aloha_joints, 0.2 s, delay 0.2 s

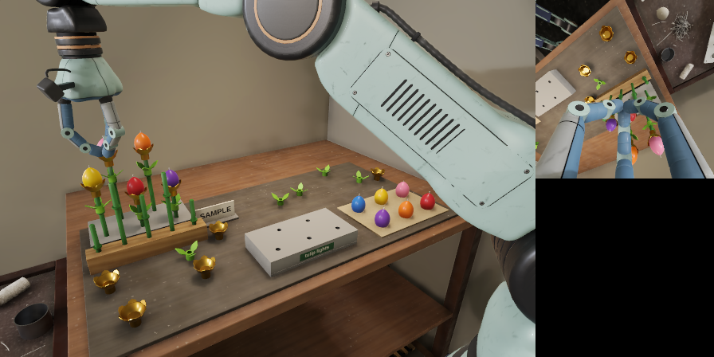R joints -16 36 43 -2 92 10, 581 160 268, -1 0 -100, 100 9 -1, 0, tips 0 -11 141, 6 2 140, -6 2 140. Torso joints 239. Base. Camera 31 407 452, 57 -71 -41, -79 -62 -2
[-0.275, 0.628, 0.750, -0.038, 1.609, 0.182, 0.00, 0.000, -0.011, 0.141, 0.006, 0.002, 0.140, -0.006, 0.002, 0.140, 0.239, 0.000, 0.000, 0.000]

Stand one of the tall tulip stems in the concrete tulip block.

[-0.230, 0.745, 0.610, -0.038, 1.578, 0.405, 0.18, 0.000, -0.021, 0.146, 0.018, 0.010, 0.146, -0.018, 0.010, 0.146, 0.239, 0.000, 0.000, 0.000]
